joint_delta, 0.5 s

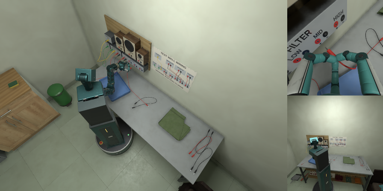R joints 35 35 126 -31 -84 159, 402 -400 288, -3 -73 -68, -66 52 -53, 0, tips 0 -5 134, 9 5 138, -9 5 138. Torso joints 555. Base. Camera -752 -225 1620, 50 -15 -86, -29 -96 0

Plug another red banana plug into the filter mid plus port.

R505507483507510503504t500510493i480489481m520488481 B500500500
